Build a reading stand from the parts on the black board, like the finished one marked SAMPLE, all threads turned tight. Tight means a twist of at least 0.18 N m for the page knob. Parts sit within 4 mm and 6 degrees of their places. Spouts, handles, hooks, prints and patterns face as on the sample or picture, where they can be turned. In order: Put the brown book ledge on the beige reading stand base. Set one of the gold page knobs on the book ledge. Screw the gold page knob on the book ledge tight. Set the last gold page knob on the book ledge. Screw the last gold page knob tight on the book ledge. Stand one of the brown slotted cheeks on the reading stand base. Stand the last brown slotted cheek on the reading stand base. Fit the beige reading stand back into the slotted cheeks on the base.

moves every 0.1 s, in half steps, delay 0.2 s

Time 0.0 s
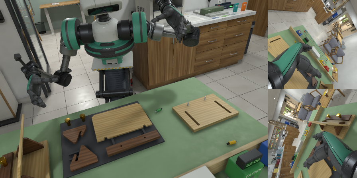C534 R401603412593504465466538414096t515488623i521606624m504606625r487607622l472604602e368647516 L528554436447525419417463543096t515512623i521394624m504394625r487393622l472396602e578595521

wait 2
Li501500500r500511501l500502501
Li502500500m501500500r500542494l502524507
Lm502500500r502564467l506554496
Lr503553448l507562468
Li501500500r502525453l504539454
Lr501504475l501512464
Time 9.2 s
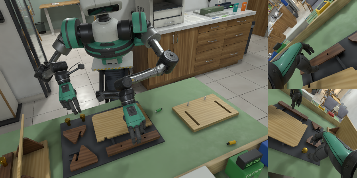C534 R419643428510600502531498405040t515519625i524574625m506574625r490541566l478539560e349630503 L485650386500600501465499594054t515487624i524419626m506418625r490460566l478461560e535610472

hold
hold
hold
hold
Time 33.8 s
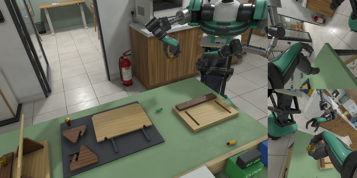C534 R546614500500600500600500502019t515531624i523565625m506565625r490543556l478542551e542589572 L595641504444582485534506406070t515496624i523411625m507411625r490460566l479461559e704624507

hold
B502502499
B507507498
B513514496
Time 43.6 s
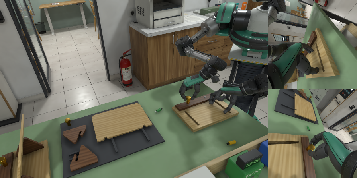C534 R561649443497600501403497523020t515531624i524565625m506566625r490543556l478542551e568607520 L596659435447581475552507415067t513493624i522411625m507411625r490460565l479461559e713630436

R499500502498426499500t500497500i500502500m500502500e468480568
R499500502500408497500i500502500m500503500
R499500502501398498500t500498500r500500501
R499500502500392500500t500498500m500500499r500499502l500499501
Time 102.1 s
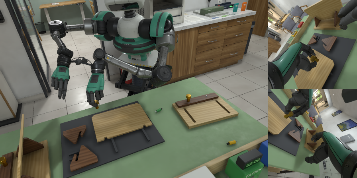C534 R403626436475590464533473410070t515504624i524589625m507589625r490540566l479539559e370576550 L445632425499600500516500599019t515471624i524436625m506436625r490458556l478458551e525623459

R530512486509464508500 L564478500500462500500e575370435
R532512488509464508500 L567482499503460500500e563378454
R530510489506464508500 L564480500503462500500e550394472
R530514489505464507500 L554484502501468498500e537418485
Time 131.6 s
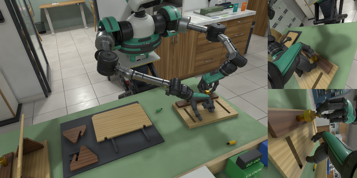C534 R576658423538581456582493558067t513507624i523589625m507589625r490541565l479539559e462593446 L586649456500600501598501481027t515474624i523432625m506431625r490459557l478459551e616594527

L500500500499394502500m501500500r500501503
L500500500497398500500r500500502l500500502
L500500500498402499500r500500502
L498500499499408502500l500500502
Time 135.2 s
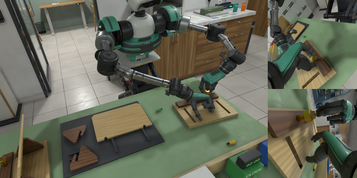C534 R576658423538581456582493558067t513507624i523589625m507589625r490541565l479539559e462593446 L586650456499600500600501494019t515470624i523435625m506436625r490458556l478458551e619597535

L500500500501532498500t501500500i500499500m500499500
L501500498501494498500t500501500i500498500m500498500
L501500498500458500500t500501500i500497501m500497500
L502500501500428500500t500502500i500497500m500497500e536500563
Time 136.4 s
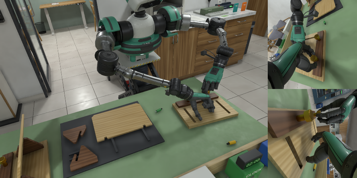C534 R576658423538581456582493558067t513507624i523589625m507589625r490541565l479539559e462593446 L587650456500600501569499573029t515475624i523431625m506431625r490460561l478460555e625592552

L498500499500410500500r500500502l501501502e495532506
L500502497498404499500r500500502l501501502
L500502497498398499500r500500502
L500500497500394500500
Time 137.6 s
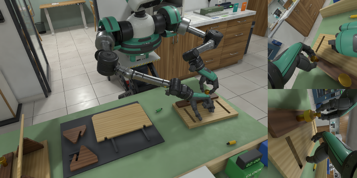C534 R576658423538581456582493558067t513507624i523589625m507589625r490541565l479539559e462593446 L586650456499600500405499532024t514473624i524435626m506435625r490460566l479461559e615606533

L502500501500572500500t501491498m500503499r500500497
L503500500500590500500t500490498i499506499m500503499r500500497l501499497e538470575
L501500498500602500500t500488497i499507498m500504499r500500497
L500500500500606500500t500486496i499508498m500505498r500500497l500500498
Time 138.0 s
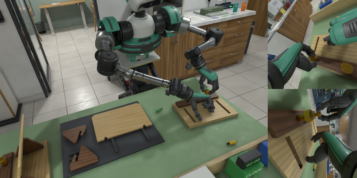C534 R576658423538581456582493558067t513507624i523589625m507589625r490541565l479539559e462593446 L586650456499600500423499564020t516471624i523435625m506436624r490460563l479461557e618604539

L502500501499608502500t500485495r500500497l500500498
L502500501500606503500t500486496l500500498
L503500500500600503500t500485496i499510498m500508498r500499497l500499498e508476528
L501500498499594502500i499511497l500499498
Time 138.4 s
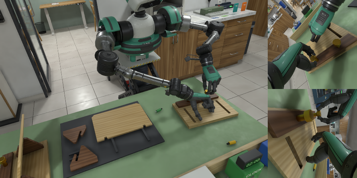C534 R576658423538581456582493558067t513507624i523589625m507589625r490541565l479539559e462593446 L586650457500600501489499599019t515470623i523435625m506436624r490460559l479460554e624598554

L501500498499590502500
L501500498502590501500
L503500500502594501500r499499499l500499499
L503502500502600501500
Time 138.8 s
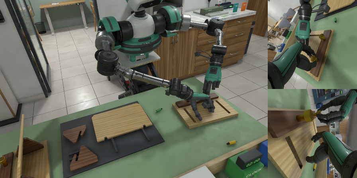C534 R576658423538581456582493557067t513507624i523589625m507589625r490541565l479539559e462593446 L586650456500600500554500584019t515470624i524436625m506436625r490459557l479459552e625595556

L501502498502606501500
L501500498502608501500r500498499e469506407
L501500498502604501500
L501500498502592501500
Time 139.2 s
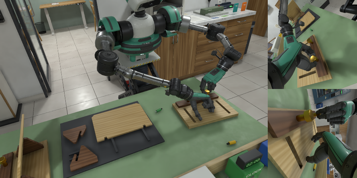C534 R576658423538581456582493557067t513507624i523589625m507589625r490541565l479539559e462593446 L586650456500600499597500526019t515470624i524436625m506436625r490459556l478458551e622599544

L501500498503572500500t500491498i499505499m500504499
L500500500501550498500t500499500i500501500m500501500r500501500
L500500500500530500500t500501500i500499500m500499500
L500500500500514500500t500501500i500498500m500498500
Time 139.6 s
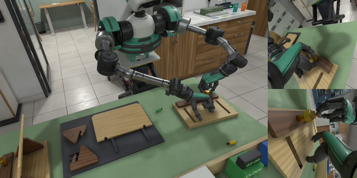C534 R576658423538581456582493558067t513507624i523589625m507589625r490541565l479539559e462593446 L586650456499600500594501466020t514470624i524435626m506436625r490457556l478458551e614599527

Lt500501500i500498500m500497500
Lt500502500i500497500m500497500
Lt500503500i500497500m500497500
hold
L501502498500498500500r500501502l500501503
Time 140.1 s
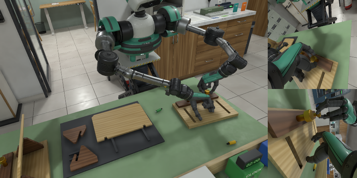C534 R576658423538581456582493558067t513507624i523589625m507589625r490541565l479539559e462593446 L586650456499600500590501457025t514473624i524433626m506433625r490458556l478458551e612598524

L501502498500480500500r500501506
L501502498500458500500r500501505l501502506e522498535
L502500501500432500500l500501504
L502500501500414500500r500501505l500500503
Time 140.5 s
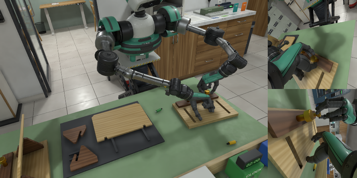C534 R576658423538581456582493557067t513507624i523589625m507589625r490541565l479539559e462593446 L586650456499600500594501466030t514475624i524431626m506431625r490459559l478459553e613599525

L502500501500402500500t501500500l500500502
L500500500499394502500r500500504e534490593
L500500500499394502500
L500500500499396502500l501500501
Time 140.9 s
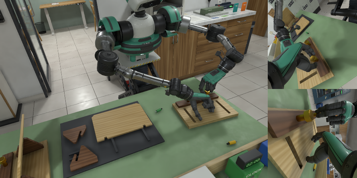C534 R576658423538581456582493558067t513507624i523589625m507589625r490541565l479539559e462593446 L586650456500600501596499529030t515475624i524431626m506431625r490460565l478460558e620599539

L500500500499402502500
L498500499497408500500l500500501
L497500500500410500500
L497500500500408500500
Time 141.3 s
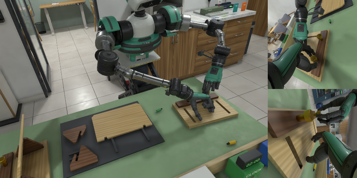C534 R576658423538581456582493558067t513507624i523589625m507589625r490541565l479539559e462593446 L586650457500600501551500586030t515475624i524431626m506431625r490460566l479460559e625596555

L500500497500404500500
L500500497500398500500
L501500496498394499500
L500500497500392497500
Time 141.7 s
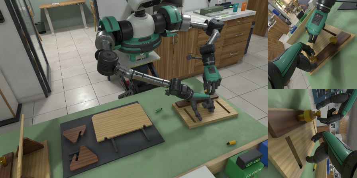C534 R576658423538581456582493558067t513507624i523589625m507589625r490541565l479539559e462593446 L586650457499600501486499599030t515475624i524431626m506431625r490460566l478460559e625596557

L500500497501394498500t500497500i500504500m500504500e468530412
L500502497501404498500t500495500i500506500m500505500
L501502498501420498500i500506500m500505500
L500502500503442500500t500499500i500502500m500501500
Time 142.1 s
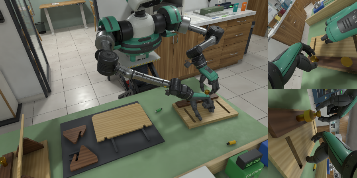C534 R576658423538581456582493558067t513507624i523589625m507589625r490541565l479539559e462593446 L586650456499600500427499568029t515475624i524431626m506431625r490460566l478460559e620603542

L500502500503468500500t501494499i499502499m500502499r500500499
L500502500503506500500t502487496i499506498m500505497r500500497l501500498
L500500500503540500500t502482494i499509497m500508496e520482528
L502500501500570500500r500500497l501499497
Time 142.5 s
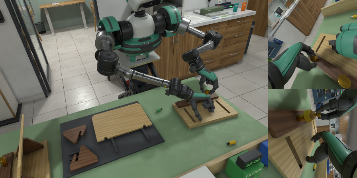C534 R576658423538581456582493558067t513507624i523589625m507589625r490541565l479539559e462593446 L586650456499600500405499531022t515472625i524435626m506435626r490460566l478460559e614607532

L503500500500590500500t501483495i498510497m500508497r500500497
L503500500500600500500i498510497l500500498
L501500498500606500500m500508498r500500497l500500498e531464580
L500500500502608501500l500500498
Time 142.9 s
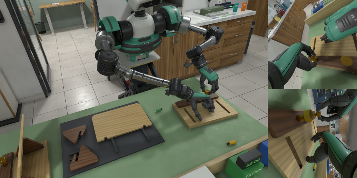C534 R576658423538581456582493558067t513507624i523589625m507589625r490541565l479539559e462593446 L586650456500600501435499576019t516470624i524436625m506436624r490460562l479460556e620603542

L502500501500606503500
L503500500499600502500r500499497l500499498
L503500500499594502500
L501500498500592503500
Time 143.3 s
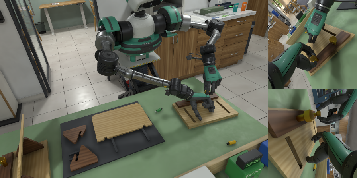C534 R576658423538581456582493558067t513507624i523589625m507589625r490541565l479539559e462593446 L586650457500600501506499600019t516470624i524436625m506436625r490460559l479460554e625596556

L501500498500590503500r499499499l500499498
L501500498502592501500
L501500498502600501500
L501500498502606501500t500484495r500499499e477510419
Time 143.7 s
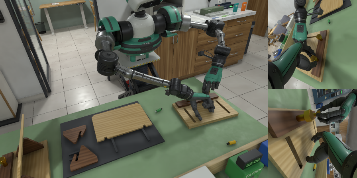C534 R576658423538581456582493558067t513507624i523589625m507589625r490541565l479539559e462593446 L586650456500600500566500575019t516470624i524436625m506436625r490458557l478458552e625596555

L501500498499608502500
L501500498500604500500
L501500498500592500500
L500500500500576500500t500490497i499506498m500505498
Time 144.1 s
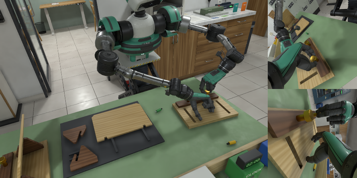C534 R576658423538581456582493558067t513507624i523589625m507589625r490541565l479539559e462593446 L586650456499600500600501508019t516470624i524436625m506436625r490458556l478458551e620599539

L500500500501554498500t500498500i500501500m500501500
L500500500501524498500t500501500i500499500m500499500
L501500498501486498500t500501500i500498500m500498500e508494512
L503500500500452500500t500501500i500498500m500497500
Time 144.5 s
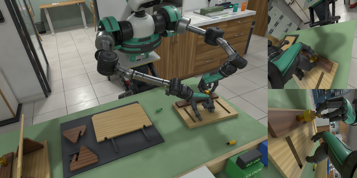C534 R576658423538581456582493558067t513507624i523589625m507589625r490541565l479539559e462593446 L586650456499600500592501461021t515472624i524435625m506436625r490458556l478458551e613599525

L502500501500426500500t500502500i500497500m500497500
L502502501500410500500t500503500i500497500m500497500
L500500500500400500500r500501502l500501501e538494591
L500500500497396500500r500501504l500502504
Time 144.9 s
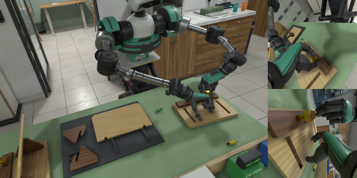C534 R576658423538581456582493558067t513507624i523589625m507589625r490541565l479539559e462593446 L586650456500600501600500498026t515473624i524432626m506433625r490458556l478458551e617599532

L500500500497394500500l501503504
L500500500499396502500r500501506l501502505
L498500499499404502500l500500503
L497500500499410502500r500501505l500500503
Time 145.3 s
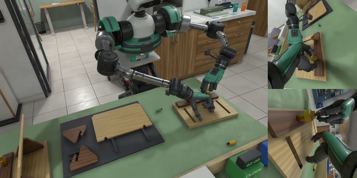C534 R576658423538581456582493558067t513507624i523589625m507589625r490541565l479539559e462593446 L586650456500600501574499568029t515475624i524431625m506431625r490459560l478460554e624597550

L497500500499410502500r500500502e500508518
L498500499500406500500r500500502l501501502e495528503
L500500497500400500500l501500502
L500500497498396499500r500500501
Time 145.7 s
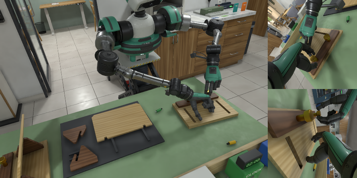C534 R576658423538581456582493558067t513507624i523589625m507589625r490541565l479539559e462593446 L586650457499600501524499597030t515475624i524431625m506431625r490460565l478461558e625596558

L500500497500394497500
L500500497501394498500t500499500i500502500m500501500e471532417
L500500497501402498500t500495500i500505500m500505500e468522414
L501500498501414498500i500505500
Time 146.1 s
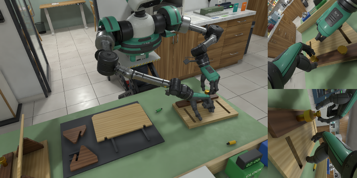C534 R576658423538581456582493557067t513507624i523589625m507589625r490541565l479539559e462593446 L586650457499600500452499588030t515475624i524431625m506431625r490460566l479461559e622603550

L500502500501434498500t500496500i500505500m500505500
L500502500503456500500t500496499i499502499m500502499
L500502500503490500500t501489497i499505498m500504498r500500498l500500498
L500502500503526500500t502483494i498508497m500507496r500500497
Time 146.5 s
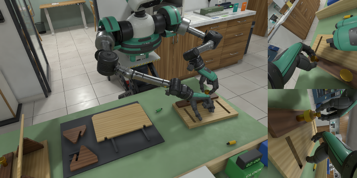C534 R576658423538581456582493558067t513507624i523589625m507589625r490541565l479539559e462593446 L586650456499600499408500540022t515472625i524435626m506435626r490460566l479461560e616608536

L503502500503560500500t503483495i499509498m500508497l501500497e529476546
L501500498500582500500i499510497m500508497r500500497
L501500498500594500500t501484495r500500497l501499498
L500500500502602501500t501483495l500500498
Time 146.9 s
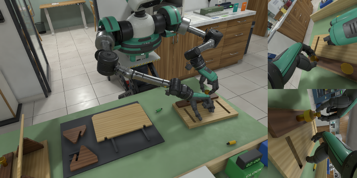C534 R576658423538581456582493558067t513507624i523589625m507589625r490541565l479539559e462593446 L586650456500600501422499562019t516470624i524436625m506436625r490460563l479461557e617607538

L500500500500606503500r500500497l500500498e525464572
L502500501499606502500
L502500501499602502500r500499497l500499498e511470533
L501500498499596502500
